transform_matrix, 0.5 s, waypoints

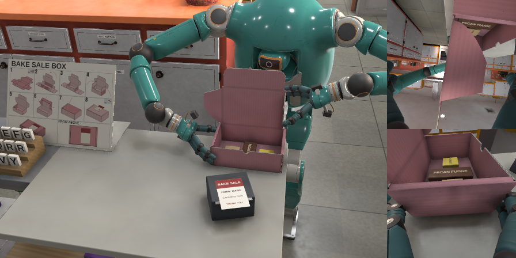R 478 -120 792, -9 89 -44, 100 10 0, 126, tips 0 -79 142, 12 82 141, -12 80 143. L 389 81 923, 10 -90 -42, 99 14 -6, 126, tips 0 94 132, 12 -94 134, -12 -94 134. Base. Camera 1535 233 1600, -77 -32 -55, -35 93 -5
right matrix: -0.042 0.995 -0.088 0.478 0.436 0.098 0.895 -0.120 0.899 -0.001 -0.438 0.792; gripper: 0.126; thumb: 0.000 -0.079 0.142; index: 0.012 0.082 0.141; middle: -0.012 0.080 0.143
left matrix: -0.108 0.989 0.100 0.389 0.409 0.136 -0.903 0.081 -0.906 -0.057 -0.419 0.923; gripper: 0.126; thumb: 0.000 0.094 0.132; index: 0.012 -0.094 0.134; middle: -0.012 -0.094 0.134
base: 0.000 0.000 0.000

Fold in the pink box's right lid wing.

right matrix: -0.051 0.995 -0.085 0.480 0.502 0.099 0.859 -0.122 0.864 0.001 -0.504 0.791; thumb: 0.000 -0.056 0.149; index: 0.012 0.065 0.148; middle: -0.012 0.063 0.149
left matrix: -0.341 0.933 0.117 0.389 0.418 0.262 -0.870 0.129 -0.842 -0.248 -0.479 0.915; thumb: 0.000 0.095 0.131; middle: -0.012 -0.094 0.133
